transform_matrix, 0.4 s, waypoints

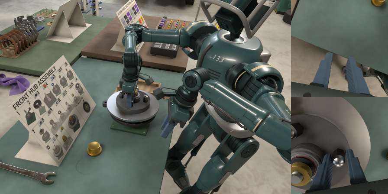R 419 -78 155, -1 0 -100, 46 89 0, 25. L 395 247 273, 31 -11 -94, -35 -94 -1, 25. Base. Camera 679 826 845, -28 -77 -57, -95 30 6
right matrix: -0.888 0.459 -0.011 0.419 0.459 0.889 0.002 -0.078 0.011 -0.003 -1.000 0.155; gripper: 0.025
left matrix: 0.883 -0.350 0.312 0.395 -0.332 -0.937 -0.110 0.247 0.331 -0.006 -0.944 0.273; gripper: 0.025
base: 0.000 0.000 0.000

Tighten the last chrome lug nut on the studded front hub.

right matrix: -0.890 0.457 -0.011 0.418 0.457 0.890 0.001 -0.078 0.011 -0.004 -1.000 0.155; gripper: 0.000
left matrix: 0.883 -0.350 0.312 0.395 -0.332 -0.937 -0.110 0.248 0.331 -0.006 -0.944 0.273
